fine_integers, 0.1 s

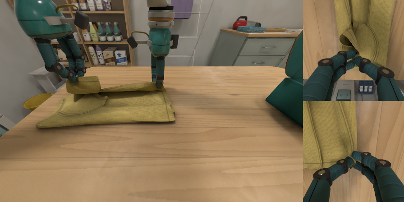R 489 -22 42, 0 0 -100, 100 5 0, 0, tips 0 -8 146, 12 5 147, -12 5 147. L 444 207 86, -1 0 -100, -100 3 1, 0, tips 0 8 145, 12 -3 147, -12 -4 147. Base. Head 0 40. Camera 193 0 209, 77 0 -64, 0 -100 0
48880,-2161,4228,21665,22739,-58,0,0,-793,14570,1152,484,14672,-1151,534,14730,44442,20733,8647,21857,-22480,-76,0,0,833,14549,1151,-333,14739,-1152,-366,14653,0,0,0,1,6979

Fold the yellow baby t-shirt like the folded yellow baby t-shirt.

48671,-2161,4128,21508,22973,-153,0,0,1004,13681,1152,-910,14018,-1152,-981,13944,44033,20734,8147,21617,-22624,-171,0,0,-269,14065,1151,708,14251,-1152,411,14267,-18,26,0,1,6972
